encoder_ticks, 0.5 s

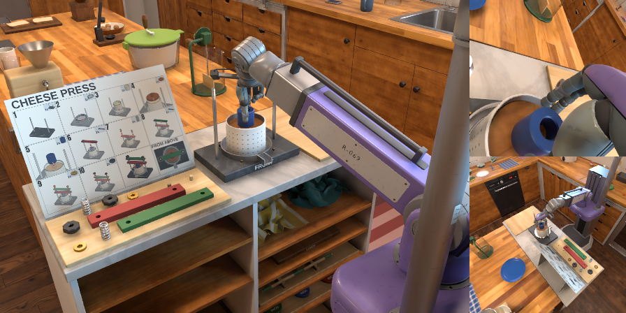R joints -16 111 69 -27 -85 43, 646 93 145, 0 -1 -100, 86 -52 0, 58, tips 15 10 122, 24 83 123, 6 84 123, -9 30 75, -17 31 66. Torso joints 562. Camera -383 698 698, 76 -42 -50, -50 -87 -3
1869,3314,69,1745,1085,2535,58,15,10,122,24,83,123,6,84,123,-9,30,75,-17,31,66,562

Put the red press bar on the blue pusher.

1866,3346,76,1745,1054,2523,53,15,15,122,24,82,123,6,80,123,-9,31,78,-18,32,70,562
